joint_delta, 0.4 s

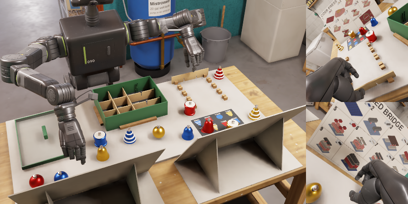R joints 122 30 -104 61 -94 61 -147, 731 -228 963, 4 0 -100, 100 0 4, 17, tips 15 25 124, 15 69 126, 7 43 74, -10 41 66, -21 39 60. L joints 130 96 -86 137 83 -87 46, 374 364 954, 4 0 -100, -99 -10 -4, 17, tips 15 -25 124, 15 -70 125, 6 -43 74, -10 -40 66, -21 -40 59. Torso joints 156. Base. Camera 1575 -297 1852, -72 28 -63, 37 93 -1

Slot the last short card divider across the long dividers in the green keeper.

R500500500500500500500499i500500500m500500500r500500500l501500499 L464525472526454543513493t500495500i500505500m500500500r500500500l500500500 B500500500
